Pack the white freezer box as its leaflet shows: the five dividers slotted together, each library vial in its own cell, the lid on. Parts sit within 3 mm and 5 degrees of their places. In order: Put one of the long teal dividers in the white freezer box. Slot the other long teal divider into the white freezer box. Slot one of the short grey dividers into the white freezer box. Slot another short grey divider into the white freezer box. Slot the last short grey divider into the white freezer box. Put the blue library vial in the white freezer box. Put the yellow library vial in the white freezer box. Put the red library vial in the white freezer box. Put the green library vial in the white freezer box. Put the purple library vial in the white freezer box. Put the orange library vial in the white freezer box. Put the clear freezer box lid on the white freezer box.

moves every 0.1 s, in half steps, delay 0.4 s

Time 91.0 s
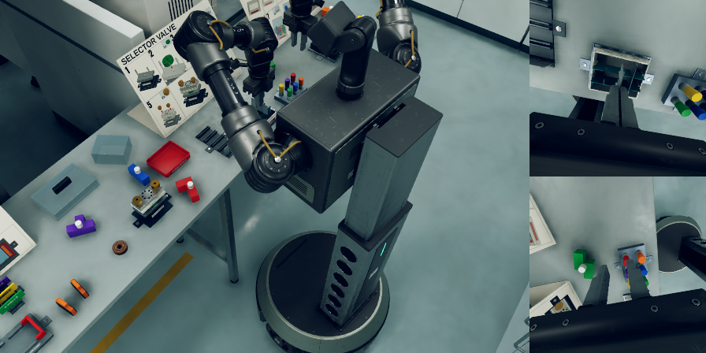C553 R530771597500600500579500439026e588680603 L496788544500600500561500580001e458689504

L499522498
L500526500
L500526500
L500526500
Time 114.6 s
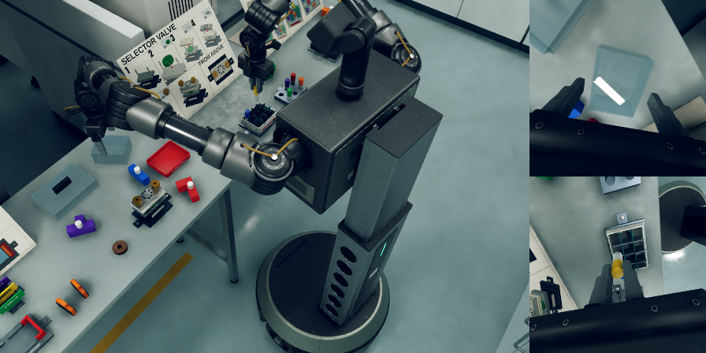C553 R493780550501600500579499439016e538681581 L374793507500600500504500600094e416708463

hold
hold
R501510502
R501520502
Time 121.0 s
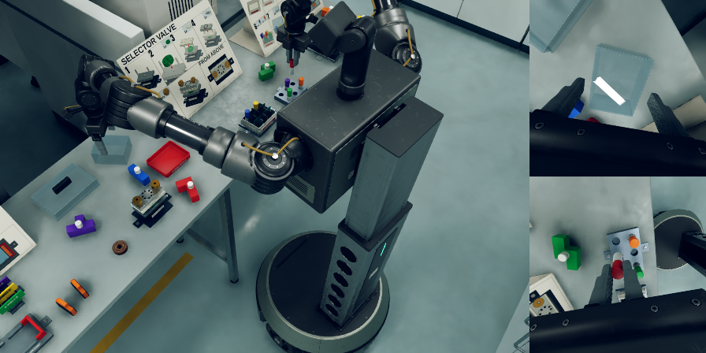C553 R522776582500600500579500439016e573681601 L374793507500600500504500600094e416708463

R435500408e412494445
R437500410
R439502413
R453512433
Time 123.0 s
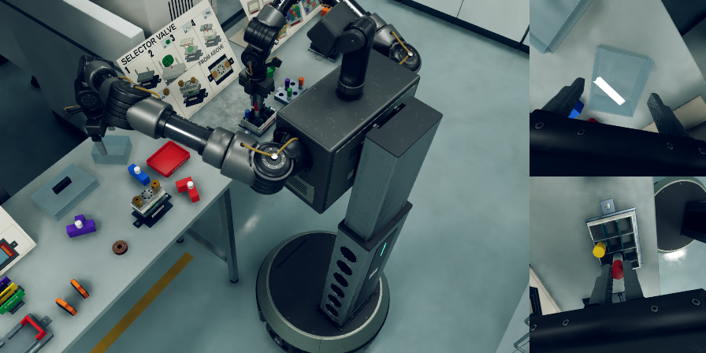C553 R494789542500600500579500439016e531689580 L374793507500600500504500600094e416708463

hold
R500500500
hold
hold
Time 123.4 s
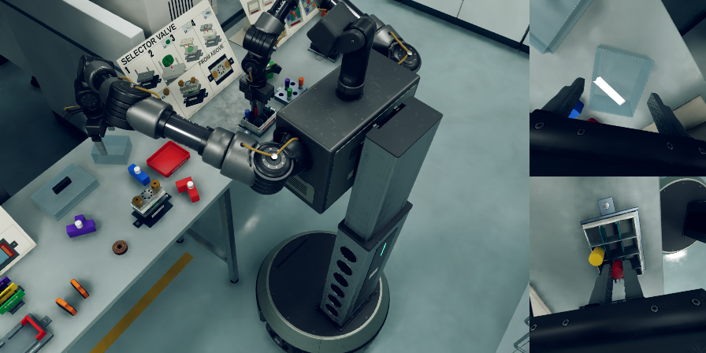C553 R494795542500600500579500439016e529693580 L374793507500600500504500600094e416708463

R500500500500500500511
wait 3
R500490500
R500472500
R512456511
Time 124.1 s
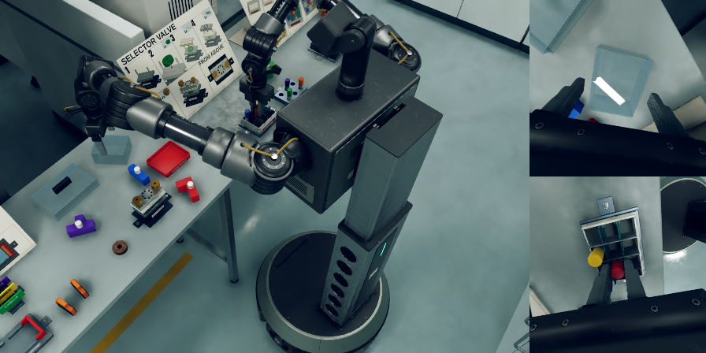C553 R494796542500600500579500439027e529693580 L374793507500600500504500600094e416708463

R534452527
R555464547
R571482563
R576496569
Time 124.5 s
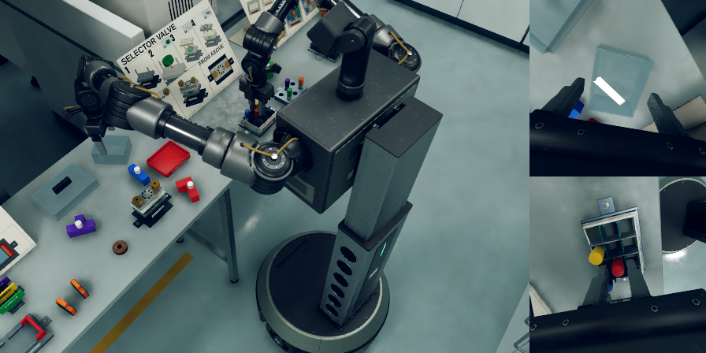C553 R494792542500600500579500439027e531689581 L374793507500600500504500600094e416708463

R578500570e584494553
R576502566
R570504561
R554514545
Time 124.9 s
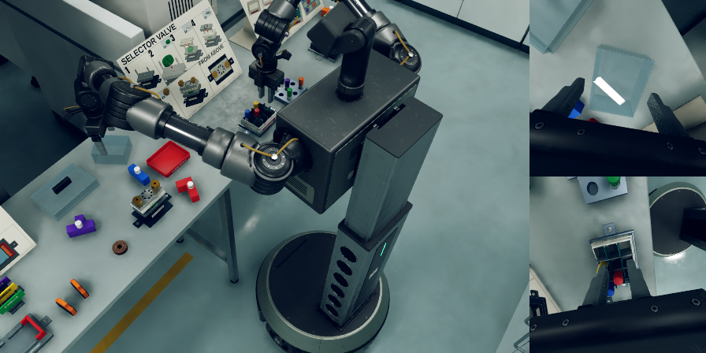C553 R505786552500600500579500439027e546686591 L374793507500600500504500600094e416708463

R531526527
R510526510
R498514501
hold
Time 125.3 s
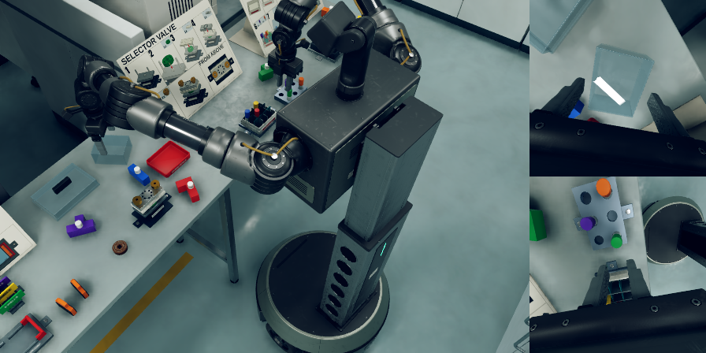C553 R520787565500600500579500439027e562687600 L374793507500600500504500600094e416708463

hold
hold
R501512502
R500524500
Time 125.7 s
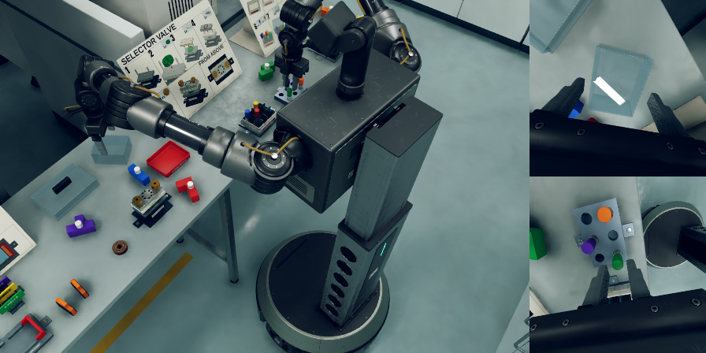C553 R522791567500600500580500439027e562689602 L374793507500600500504500600094e416708463

R500530500
R500526500
hold
R500504500
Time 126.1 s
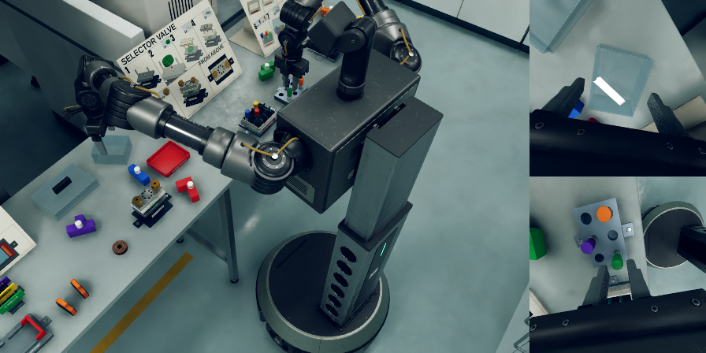C553 R523793567500600500579500439027e561691602 L374793507500600500504500600094e416708463

hold
R502500499500500500473
hold
R500500500
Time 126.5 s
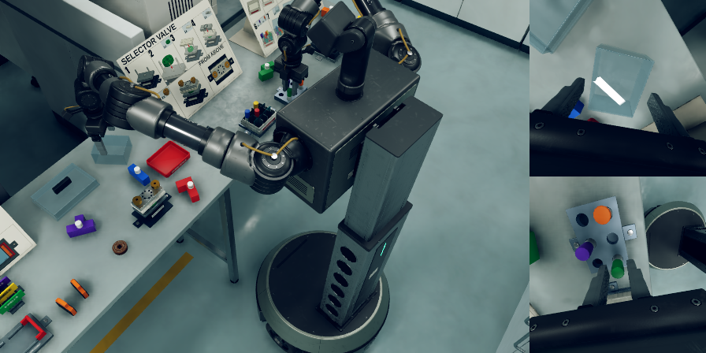C553 R522797567500600500579500439027e560694603 L374793507500600500504500600094e416708463

hold
hold
hold
hold
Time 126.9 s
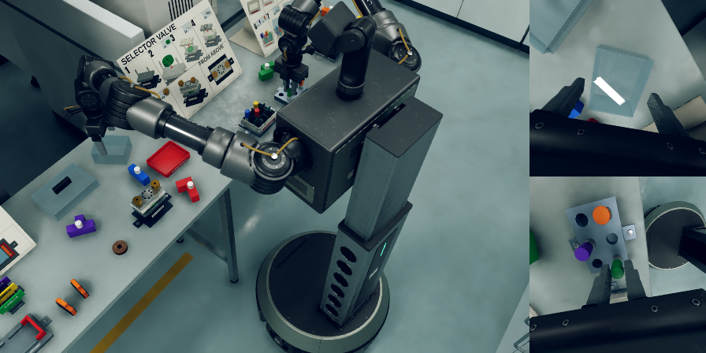C553 R523797567500600500579500439016e560694603 L374793507500600500504500600094e416708463

hold
R500478500e506476491
R500452500
R500422500
R497408495
R475420478
R447446459
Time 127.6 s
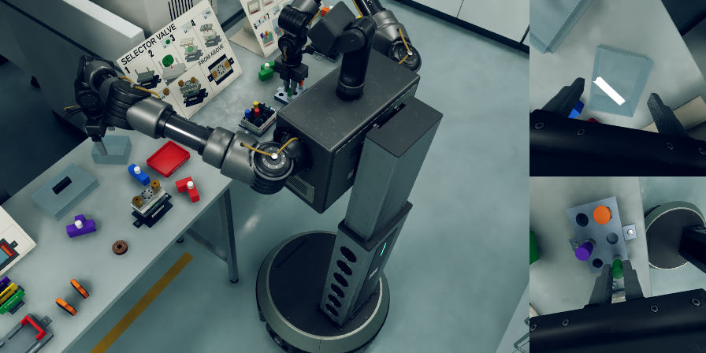C553 R522794568500600500579500439016e562690601 L374793507500600500504500600094e416708463

R422474442e423476449
R413494436e410488446
R424512444
R447524459
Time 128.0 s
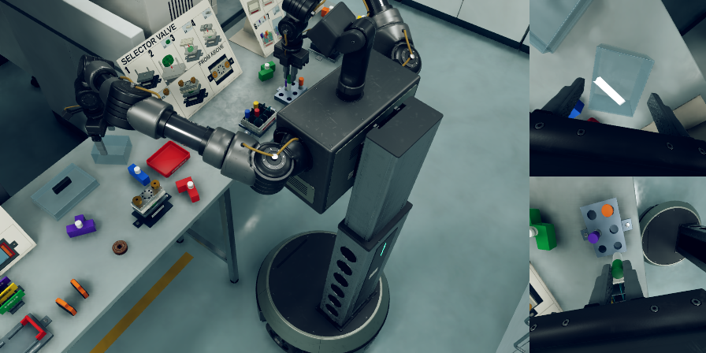C553 R519778565500600500579500439016e562679596 L374793507500600500504500600094e416708463

R472536478
R491540494
R500528500
hold
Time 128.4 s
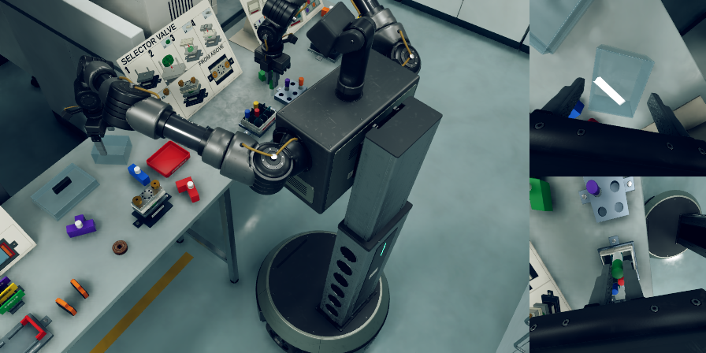C553 R505777554501600500579499439016e548678588 L374793507500600500504500600094e416708463

hold
hold
hold
R501510502
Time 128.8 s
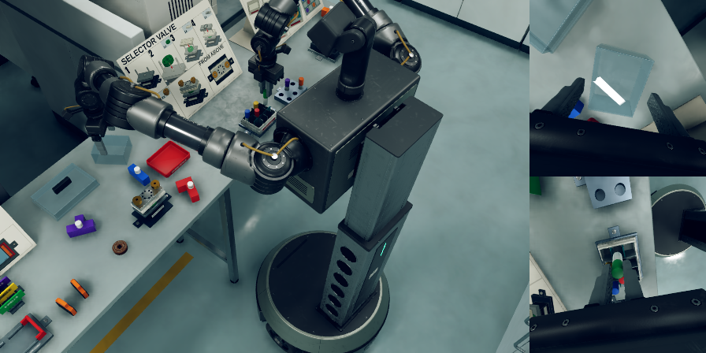C553 R501784551500600500579500439016e542683587 L374793507500600500504500600094e416708463

R501520502
R500532500
R500536500
R500540500
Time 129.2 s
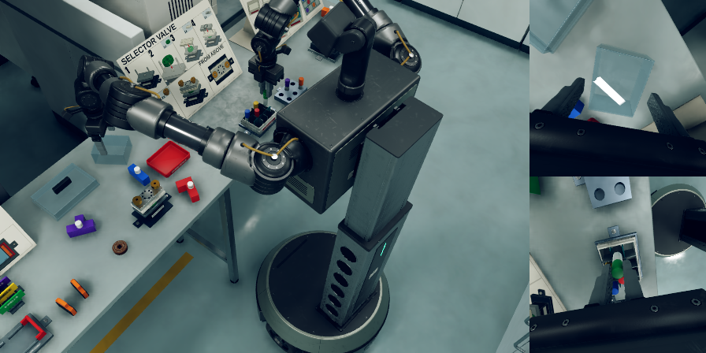C553 R501784551500600500579500439016e542684587 L374793507500600500504500600094e416708463

R500538500
R500530500
R500520500
hold
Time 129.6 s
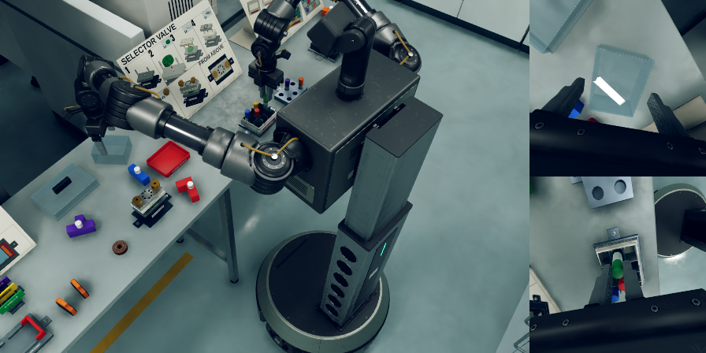C553 R501790551500600500579500439016e539689588 L374793507500600500504500600094e416708463

R502502499
hold
hold
hold
